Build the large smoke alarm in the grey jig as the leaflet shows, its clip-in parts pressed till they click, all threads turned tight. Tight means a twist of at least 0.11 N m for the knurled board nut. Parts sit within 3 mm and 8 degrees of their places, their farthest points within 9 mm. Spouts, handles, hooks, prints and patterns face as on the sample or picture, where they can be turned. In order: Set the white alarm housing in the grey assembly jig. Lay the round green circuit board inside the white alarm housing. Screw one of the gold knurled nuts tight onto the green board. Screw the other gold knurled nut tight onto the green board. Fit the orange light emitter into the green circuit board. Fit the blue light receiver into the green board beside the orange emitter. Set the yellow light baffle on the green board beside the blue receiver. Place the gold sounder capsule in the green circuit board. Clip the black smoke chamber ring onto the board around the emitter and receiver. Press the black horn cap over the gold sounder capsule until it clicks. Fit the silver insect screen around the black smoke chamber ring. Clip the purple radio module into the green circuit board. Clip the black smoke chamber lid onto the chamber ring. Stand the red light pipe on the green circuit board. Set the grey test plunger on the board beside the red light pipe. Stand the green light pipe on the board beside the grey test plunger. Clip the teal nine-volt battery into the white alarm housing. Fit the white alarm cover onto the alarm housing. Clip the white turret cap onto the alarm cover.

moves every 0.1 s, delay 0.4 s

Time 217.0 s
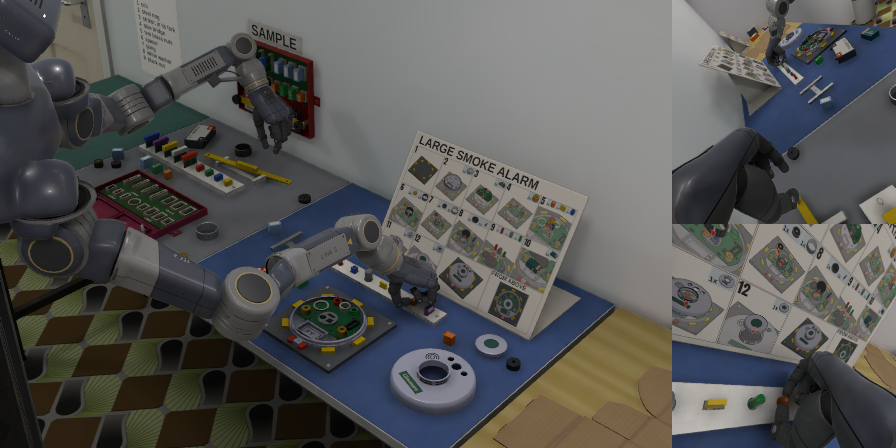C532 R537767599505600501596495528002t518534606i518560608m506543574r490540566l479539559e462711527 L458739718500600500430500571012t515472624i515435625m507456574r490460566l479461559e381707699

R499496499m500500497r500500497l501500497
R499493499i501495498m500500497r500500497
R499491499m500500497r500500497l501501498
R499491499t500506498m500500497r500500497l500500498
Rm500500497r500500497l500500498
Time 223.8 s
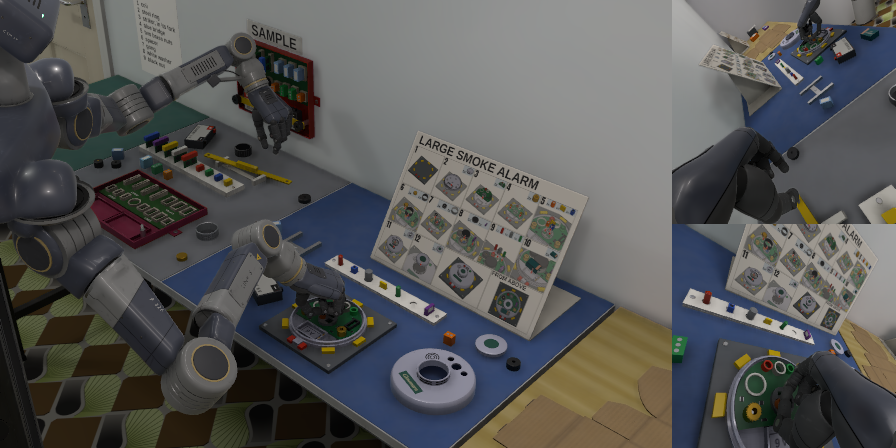C532 R492761583504600502596496528000t517540605i519551606m506544571r490541563l479539557e447723498 L458739718500600500430500571012t515472624i515435625m507456574r490460566l479461559e381707699

Rm500500497r500500497l500500498
Rm500500497l500501498
R499511499
R499506499t500503501i499498501m500500501r500500501l500500501
R499500498t500497502i498505502m500500506r500500504l500499504
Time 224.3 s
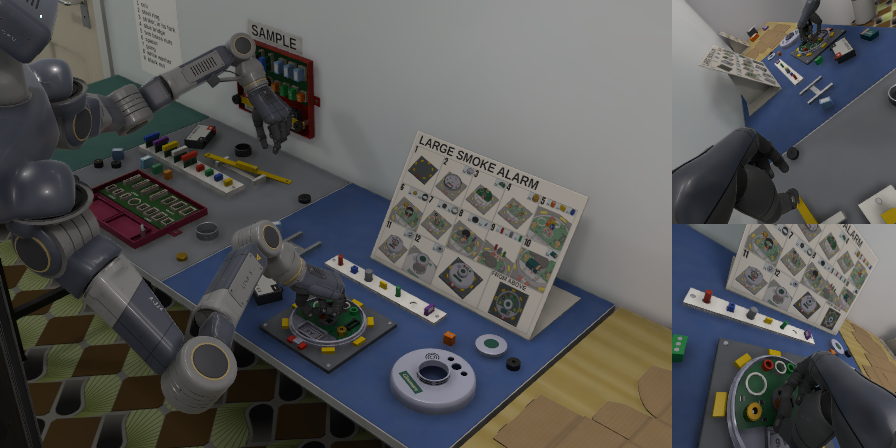C532 R492762583504600502596496528000t518540604i520551605m506544566r490540559l479539554e448723498 L458739718500600500430500571012t515472624i515435625m507456574r490460566l479461559e381707699

R499494498t500493503i498510503r500500508l500499507
R500488501t500492502m500500505
R503482511500496499500i499506501r499501503
R507480522500491499500i500503500m500500502r499500501e517484515
R511486534501488500500m500500502e520483522
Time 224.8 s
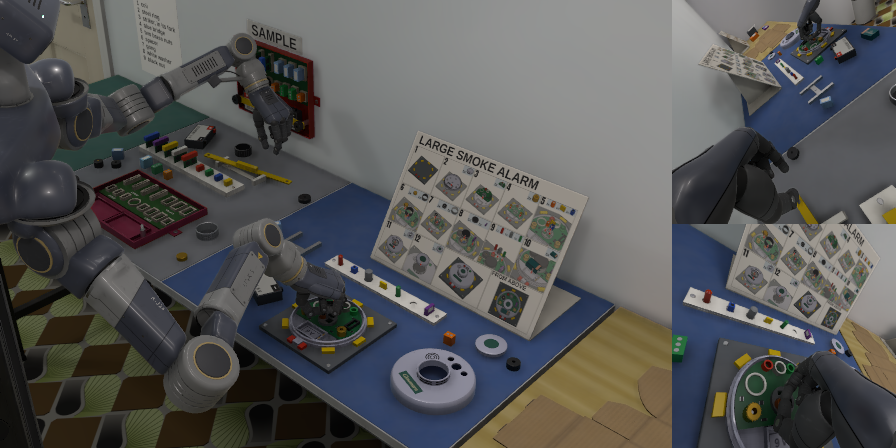C532 R492761583503600501596497528000t517539605i519553607m507543568r491540560l479539555e448722498 L459740718500600500430500571012t515472624i515435625m507456574r490460566l479461559e381707699

R514493541501486500500m500500502r500500501e519485528
R515497544501484500500m500500502e517487531
R516499544501484499500e514488533
R516500544501484499500e512489534
R514501543501485499500e509490535
